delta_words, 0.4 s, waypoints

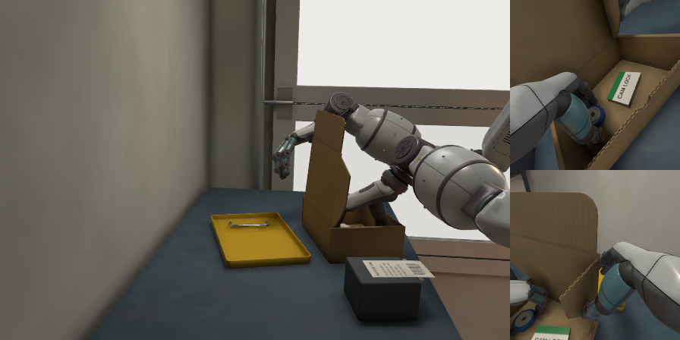R 138 299 1313, -2 84 -53, -95 -18 -25, 91, tips 21 2 154, 30 113 154, 6 113 154. L 256 432 1146, 1 100 2, 98 0 -20, 61, tips 22 -19 153, 30 -101 154, 6 -101 154. Base. Camera 455, 0 22 98, 100 -2 0

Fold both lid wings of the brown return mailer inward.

R left 15 up 2 away 43 tipaway 0 open 1t504500499i500500500m500500500 L right 5 up 15 near 2 tipaway 0 open 7t500506500i500498500m500498501 B500500500
